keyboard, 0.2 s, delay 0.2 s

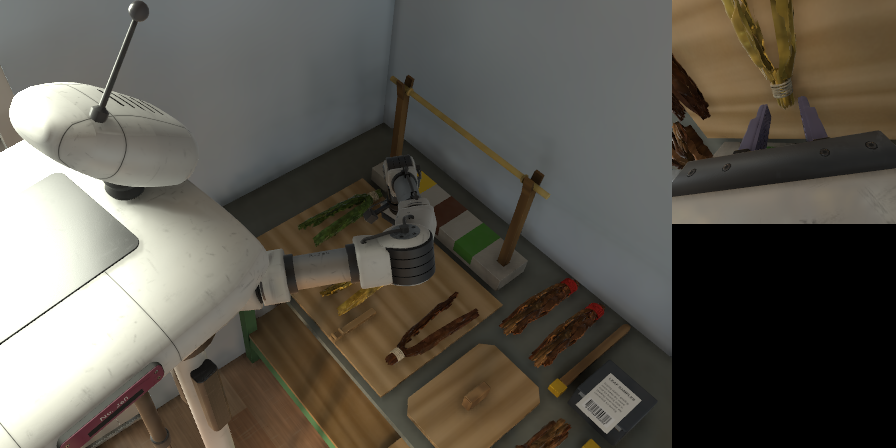R 197 1231 967, 15 97 -19, -60 24 77, 37. Base. Camera 1289, 2 77 64, 100 -2 0

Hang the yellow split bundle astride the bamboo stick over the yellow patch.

> d1 f11 s2 x22
